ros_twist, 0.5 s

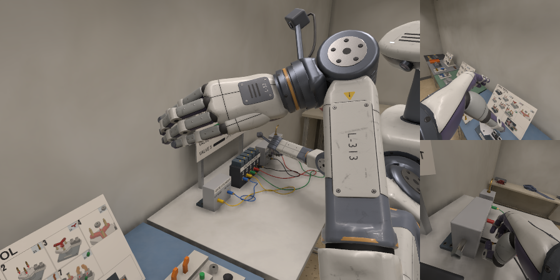R 662 -649 55, 41 -24 -88, -7 -97 23, 9, tips 17 30 107, 18 65 108, 7 44 74, -10 41 65, -22 39 58. L 343 433 615, 73 -16 -67, -41 -88 -24, 96, tips 15 12 123, 21 -106 124, 4 -106 125, -13 -107 122, -28 -104 102. Base. Camera 72 803 773, 52 -77 -37, -83 -56 -1

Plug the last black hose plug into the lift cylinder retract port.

right_twist: {linear: {x: -0.146, y: -0.004, z: 0.128}, angular: {x: 0.22, y: -0.24, z: 0.27}}
right_gripper: {position: 0.033}
right_thumb: {thumb_x: -0.003, thumb_y: -0.034, thumb_z: 0.014}
right_index: {index_x: -0.005, index_y: 0.040, index_z: 0.017}
right_middle: {middle_x: 0.000, middle_y: 0.000, middle_z: 0.000}
right_ring: {ring_x: 0.000, ring_y: -0.001, ring_z: 0.002}
right_little: {little_x: 0.000, little_y: 0.000, little_z: 0.000}
left_twist: {linear: {x: 0.000, y: 0.000, z: 0.000}, angular: {x: 0.00, y: 0.00, z: 0.00}}
left_gripper: {position: 0.096}
left_thumb: {thumb_x: 0.000, thumb_y: 0.000, thumb_z: 0.000}
left_index: {index_x: 0.000, index_y: 0.000, index_z: 0.000}
left_middle: {middle_x: 0.000, middle_y: 0.000, middle_z: 0.000}
left_ring: {ring_x: 0.000, ring_y: 0.000, ring_z: 0.000}
left_little: {little_x: 0.000, little_y: 0.000, little_z: 0.000}
cmd_vel: {linear: {x: 0.000, y: 0.000}, angular: {z: 0.000}}
